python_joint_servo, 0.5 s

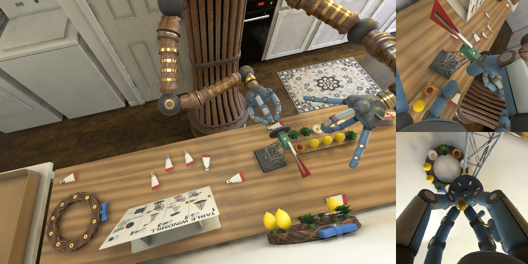R joints 25 56 -111 125 -38 -101 26, 632 71 1041, 100 7 -4, -5 87 50, 19, tips 0 -20 178, 20 0 178, 0 19 178, -19 0 178. L joints 53 71 -69 86 111 -81 124, 760 202 1112, 4 -76 -64, 5 -64 77, 30, tips 0 24 163, 146 0 158, 0 -25 163, -146 0 157. Torso joints 333. Base. Camera 989 -268 1754, -47 2 -88, 20 98 -9
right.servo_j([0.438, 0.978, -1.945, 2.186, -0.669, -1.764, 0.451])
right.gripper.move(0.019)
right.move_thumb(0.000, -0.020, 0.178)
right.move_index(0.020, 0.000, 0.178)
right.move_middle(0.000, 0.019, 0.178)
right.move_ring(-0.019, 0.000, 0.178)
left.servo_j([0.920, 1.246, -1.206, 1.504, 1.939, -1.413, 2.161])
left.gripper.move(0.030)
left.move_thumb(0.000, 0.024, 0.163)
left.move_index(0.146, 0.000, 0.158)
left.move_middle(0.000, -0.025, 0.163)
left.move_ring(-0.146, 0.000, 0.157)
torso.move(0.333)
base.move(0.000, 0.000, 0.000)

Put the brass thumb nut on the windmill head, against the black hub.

right.servo_j([0.414, 0.984, -1.916, 2.151, -0.654, -1.737, 0.453])
right.gripper.move(0.005)
right.move_thumb(0.000, -0.006, 0.171)
right.move_index(0.000, 0.000, 0.167)
right.move_middle(-0.001, -0.001, 0.167)
right.move_ring(0.002, 0.000, 0.166)
left.move_thumb(0.000, 0.024, 0.162)
left.move_index(0.145, 0.000, 0.158)
left.move_middle(0.000, -0.025, 0.162)
left.move_ring(-0.146, 0.000, 0.158)
